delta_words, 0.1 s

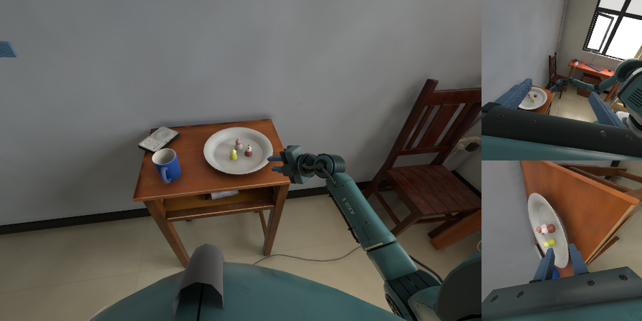R 112 513 482, -56 58 59, 40 81 -43, 29. L -340 108 282, 93 15 33, 33 2 -94, 110. Camera 1349, 0 72 70, 100 0 0

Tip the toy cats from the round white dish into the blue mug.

R left 2 down 3 away 2 tipaway 0 L right 0
